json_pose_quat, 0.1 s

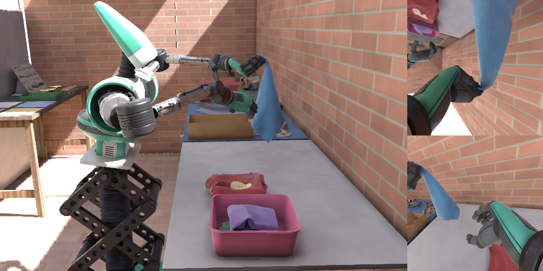R 484 -75 292, 3 77 -64, 99 4 9, 40, tips 15 19 124, 21 75 125, 4 75 125, -12 75 122, -28 77 109. L 598 204 447, 86 -20 46, -16 75 64, 0, tips 17 -44 124, 23 -54 127, 5 -49 125, -12 -47 121, -28 -48 109. Base. Camera 348 -1544 600, 0 96 -27, 100 0 -2
{"right": {"position": [0.484, -0.075, 0.292], "rotation": [0.274, -0.614, -0.666, -0.322], "gripper": 0.040, "thumb": [0.015, 0.019, 0.124], "index": [0.021, 0.075, 0.125], "middle": [0.004, 0.075, 0.125], "ring": [-0.012, 0.075, 0.122], "little": [-0.028, 0.077, 0.109]}, "left": {"position": [0.598, 0.204, 0.447], "rotation": [0.820, 0.256, 0.453, 0.239], "gripper": 0.000, "thumb": [0.017, -0.044, 0.124], "index": [0.023, -0.054, 0.127], "middle": [0.005, -0.049, 0.125], "ring": [-0.012, -0.047, 0.121], "little": [-0.028, -0.048, 0.109]}, "base": [0.000, 0.000, 0.000]}

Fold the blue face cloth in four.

{"right": {"ring": [-0.012, 0.075, 0.121]}, "left": {"position": [0.596, 0.200, 0.447], "rotation": [0.824, 0.260, 0.445, 0.234], "thumb": [0.021, -0.080, 0.104], "index": [0.018, -0.027, 0.114], "middle": [0.005, -0.039, 0.119], "ring": [-0.012, -0.048, 0.122], "little": [-0.027, -0.049, 0.109]}}
